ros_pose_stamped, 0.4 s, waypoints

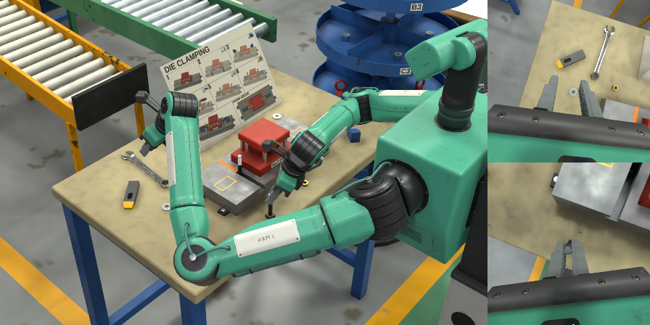R 452 150 75, 39 23 -89, 50 -86 0, 10. L 695 360 245, 57 6 -82, 10 -99 0, 32. Base. Camera -400 1186 1245, 53 -58 -62, -74 -67 -1
right_pose: {position: {x: 0.4524, y: 0.1501, z: 0.0750}, orientation: {x: -0.940, y: -0.254, z: -0.222, w: 0.062}}
right_gripper: {position: 0.0102}
left_pose: {position: {x: 0.6946, y: 0.3601, z: 0.2447}, orientation: {x: -0.952, y: -0.050, z: -0.301, w: 0.016}}
left_gripper: {position: 0.0323}
base: {forward: 0.0000, left: 0.0000, turn_left: 0.000}

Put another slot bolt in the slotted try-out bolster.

right_pose: {position: {x: 0.4586, y: 0.1045, z: 0.1024}, orientation: {x: -0.936, y: -0.266, z: -0.220, w: 0.064}}
right_gripper: {position: 0.0000}
base: {forward: 0.0001, left: -0.0002, turn_left: 0.000}
